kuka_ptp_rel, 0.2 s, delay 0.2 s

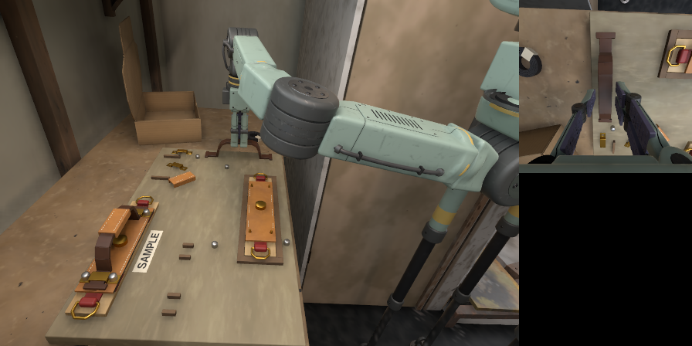R joints 1 100 84 88 80 96 99, 613 -401 83, 0 0 -100, 16 99 0, 33. Torso joints 619. Base. Camera 716 332 436, -19 -82 -53, -98 19 6

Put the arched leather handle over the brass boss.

GRIP(0.0)
